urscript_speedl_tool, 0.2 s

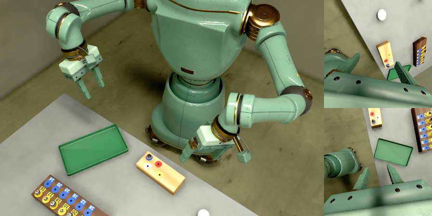R -207 646 599, 21 97 -15, -58 -1 -81, 50. L 108 722 408, -37 93 -7, -88 -37 -29, 100. Camera 851, 0 78 63, 100 0 0

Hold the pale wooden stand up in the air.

speedl(in_tool([0.000, 0.000, 0.000, 0.00, 0.00, 0.00]), a=5) # right
rq_move(139) # right
speedl(in_tool([0.004, 0.044, 0.074, 0.24, -0.23, -0.64]), a=5) # left
rq_move(30) # left
